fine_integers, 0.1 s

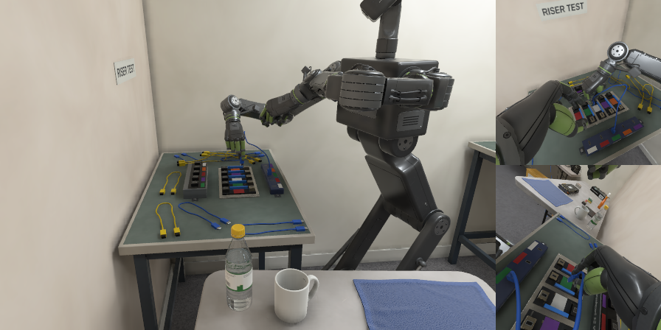R 452 -242 123, -6 10 -99, 26 96 8, 0, tips 11 39 124, 21 55 127, 7 45 63, -10 43 56, -22 42 50. L 367 -130 277, -8 -50 -86, -94 31 -10, 28, tips 15 -25 124, 23 -68 125, 7 -69 126, -10 -41 66, -21 -39 59. Base. Camera 862 927 553, -33 -88 -35, -94 35 -1
45212,-24198,12289,-3985,-30355,-1405,0,1116,3891,12379,2087,5463,12660,666,4479,6290,-1007,4311,5561,-2203,4193,5040,36727,-12990,27670,15671,-22324,5312,2834,1506,-2485,12403,2340,-6775,12484,662,-6864,12554,-1012,-4053,6567,-2103,-3874,5943,0,0,0

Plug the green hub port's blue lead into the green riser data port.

45407,-22612,10459,-4017,-30209,-372,0,1597,5333,11875,1959,3736,11953,668,4486,6291,-1019,4332,5547,-2165,4195,5031,36716,-13021,27650,15667,-22325,5309,2853,1474,-2404,12382,2337,-6781,12482,664,-6858,12557,-1017,-4062,6587,-2070,-3866,5929,14,-8,0
